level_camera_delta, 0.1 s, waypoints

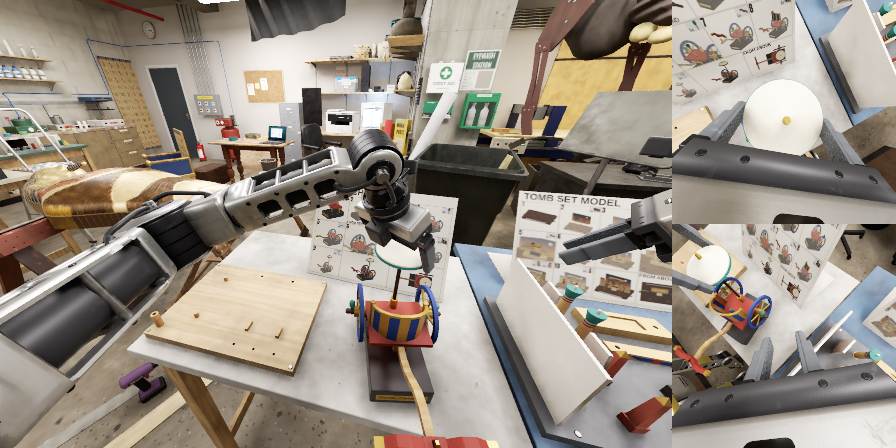R 369 205 283, -41 79 46, 75 0 66, 32. L 126 252 348, 37 89 28, 62 -1 -79, 100. Base. Camera 490, 0 49 87, 100 0 0

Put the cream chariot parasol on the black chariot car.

R500500500499500500500 L500499500501500499510 B500500500
